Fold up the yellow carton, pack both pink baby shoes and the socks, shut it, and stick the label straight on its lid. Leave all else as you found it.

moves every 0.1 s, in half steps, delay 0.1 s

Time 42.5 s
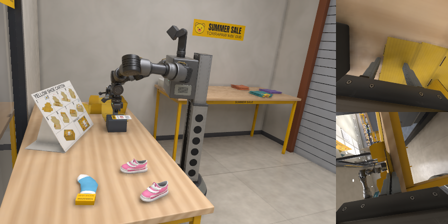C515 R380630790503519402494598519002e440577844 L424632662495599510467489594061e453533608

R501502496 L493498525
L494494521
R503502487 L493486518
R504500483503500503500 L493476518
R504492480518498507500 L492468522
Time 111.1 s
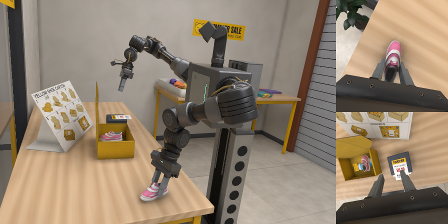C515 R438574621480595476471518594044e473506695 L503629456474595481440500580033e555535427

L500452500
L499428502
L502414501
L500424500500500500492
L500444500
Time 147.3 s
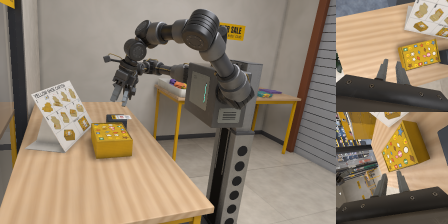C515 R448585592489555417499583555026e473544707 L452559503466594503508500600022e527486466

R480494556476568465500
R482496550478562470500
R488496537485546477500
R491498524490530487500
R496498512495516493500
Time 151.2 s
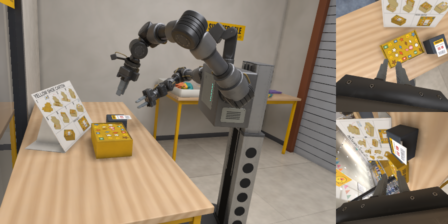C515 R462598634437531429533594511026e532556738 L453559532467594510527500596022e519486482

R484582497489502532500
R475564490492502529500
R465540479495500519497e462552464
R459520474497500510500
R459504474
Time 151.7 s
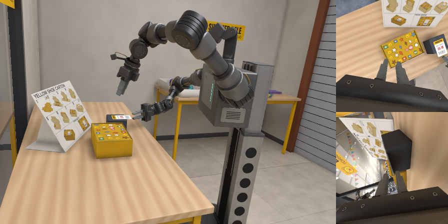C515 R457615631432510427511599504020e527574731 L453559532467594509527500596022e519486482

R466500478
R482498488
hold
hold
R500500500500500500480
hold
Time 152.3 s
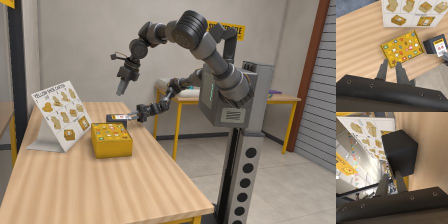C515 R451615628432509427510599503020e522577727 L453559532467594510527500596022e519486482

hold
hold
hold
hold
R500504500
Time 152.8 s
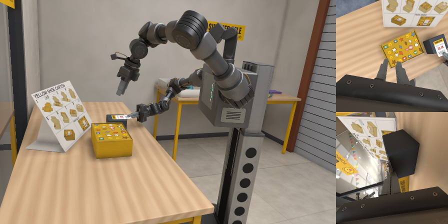C515 R451614628432509427509600503000e522577727 L453559532467594510527500596022e519486482

R503496503
R507488503
R511478506
R515470510
R518456512
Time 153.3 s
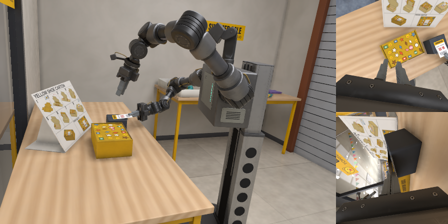C515 R452612628432509427510599503000e523576728 L453559532467594510527500596022e519486482

R523446513
R523446513
R520454511
R512472507
hold
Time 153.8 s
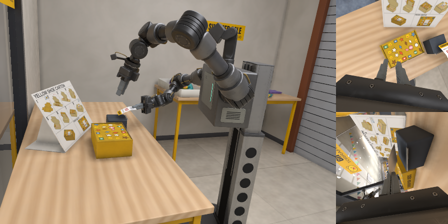C515 R457600632432509428510599503000e528568734 L453559532467594510528500596022e519486482

hold
hold
hold
R500476490 L490526500500496500500
R499456473 L479556501500490500500
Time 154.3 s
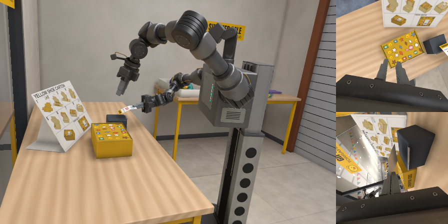C515 R457599632432510427510599503000e529567734 L453559532467594509527500596022e519486482

R490464433500498497500 L466588498500486500500
R483490394502498494500e417532443 L458604497500484500500
R481502368503498493500e396544418 L456614498500482500500
R480504366503498493500e398542407 L457610499500482500500
R483506368503498493500e404540399 L467590499500486500500
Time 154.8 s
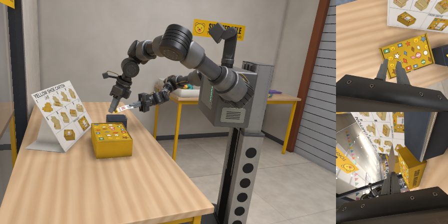C515 R454594610433513427514599505000e515572725 L444582532466594505515500599022e509497485

R485504369502498494500e409532390 L477564500500490500500
R485504369502498494500 L487534500
R485504367502496494500 L496512499
R483506368503496493500
R484504377503498493500e442502384
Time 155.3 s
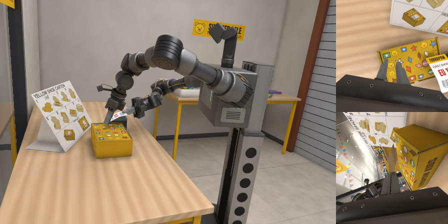C515 R450596577436518425519598507000e493580697 L439594532466594503509500600022e502507488

R488502400e456496405
R491502431501500496500e473496432
R495502465
hold
hold
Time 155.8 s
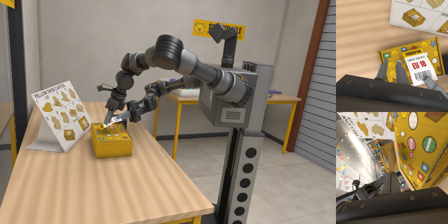C515 R448596558437521425523597509000e484580676 L440594532466594503509500600022e502506488

R502500501
hold
R500506500500498500500 L496504512500498500500
R500514503 L488512534
R501524506500498500500 L479520555
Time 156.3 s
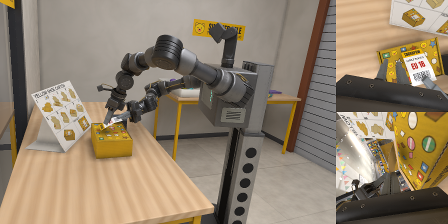C515 R448597558437521425522597509000e484580676 L439594533466594503508500600022e502507488

R501530506500498500500 L473528568
R501534506500498500500 L474532564
R503532503 L480532553
R507530501 L483532543
R507526501 L487536536
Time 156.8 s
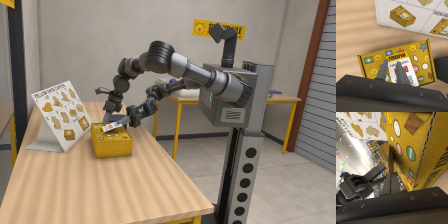C515 R448605559438521424522597509000e486585677 L433601548467594502508500600022e495513502

R504520501 L491538526e488522531
L494538513
L497532503
L501526498
L501518498
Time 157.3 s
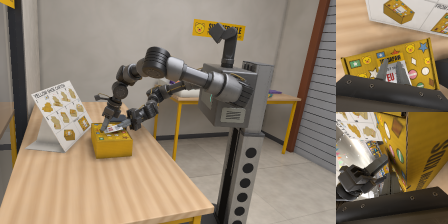C515 R449608559439521424522597509000e488588677 L431610552466594503508500600022e492519509

hold
hold
L500508500
hold
hold
R500500500500500500515
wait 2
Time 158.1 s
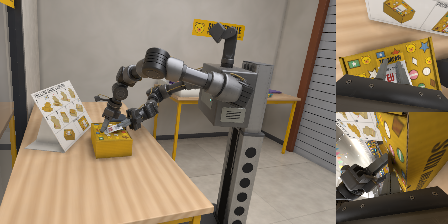C515 R449608559438521424522597509000e488588677 L431611552466594503508500600022e492520508

hold
hold
hold
R507498503
R522496510
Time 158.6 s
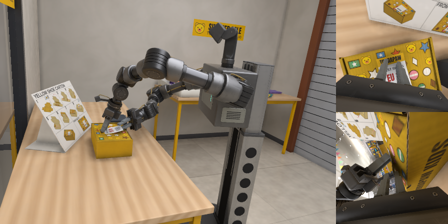C515 R449608559438521424522597509015e488588677 L431611552466594503508500600022e492520508

R531492522500500500535
R525486536e508490538
R507478555e507472555 L504500501
R484466577e508450576 L512488504
R468460593e514436591 L527484511
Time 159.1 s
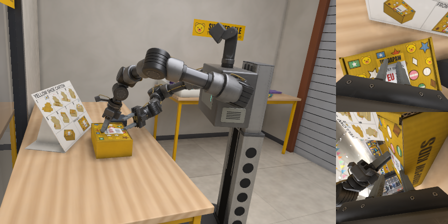C515 R454605566439521424522597509048e490586684 L432611552466594503508500600022e492520508

R463454599e521428594 L543486517
R465454600e529430591 L547502518
R465456598e534432585 L531518510
R463458596 L512522504
R463458596 L503514503
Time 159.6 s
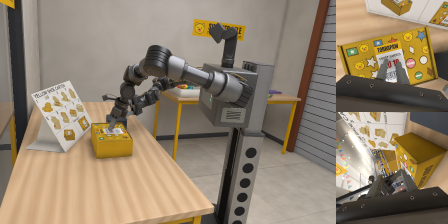C515 R446594590438521424522597509050e495570706 L440610555466594503508500600022e493517507

R468464584
R476472565
R484482539
hold
R497498503
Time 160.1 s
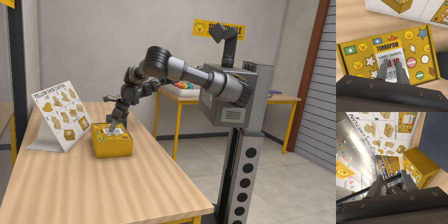C515 R439586608439521424522597509050e504560720 L440611555466594502508501600022e492518508

hold
hold
L506492502
L515480504
L528474510
L541482516
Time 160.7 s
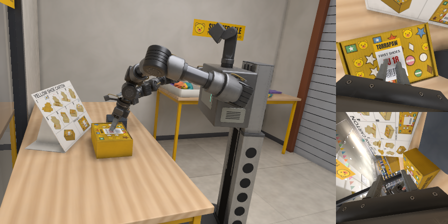C515 R438586609438521424522597509050e505560720 L442609556466594502508500600022e493517507

L539498516
L527516511
L513526506
L506526502
L503516500
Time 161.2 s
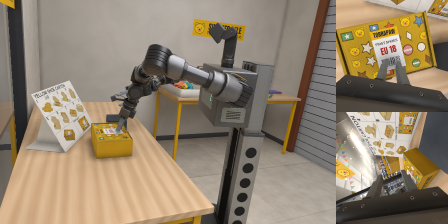C515 R438586609438521424522597509050e505560720 L449611559466594503508500600022e493516508

hold
hold
hold
L501484498
L505460494500498500528
L517438475
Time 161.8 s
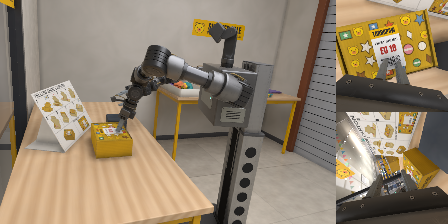C515 R438586609438521424522597509050e505560720 L449611559466594502508500600022e493516508

L534430455e532442448
L547428435e542438429
L553426425e553438419
L556428422e559444414
L555430426e561450418
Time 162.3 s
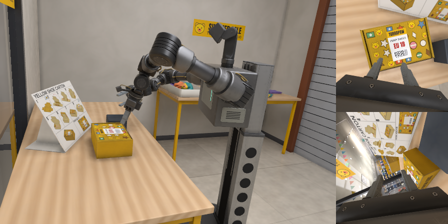C515 R438586609439521424522597509050e505560720 L458595547465594502507500600050e501503495

L546442440e554460433
L534458455e542472454
L517480475e523486475
Le509494492
L500500500
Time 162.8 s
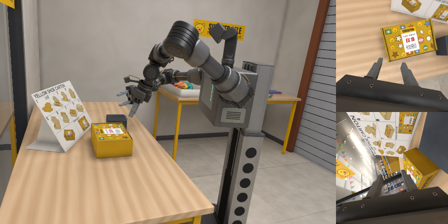C515 R439586609438521424522597509050e505560720 L468582534465594502507500600050e513494480

hold
hold
hold
hold
hold
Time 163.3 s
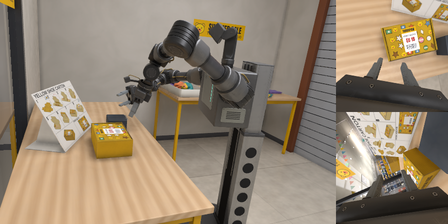C515 R438586609438521424522597509050e504560720 L468582534466594502507500600050e513494480

hold
hold
hold
hold
hold
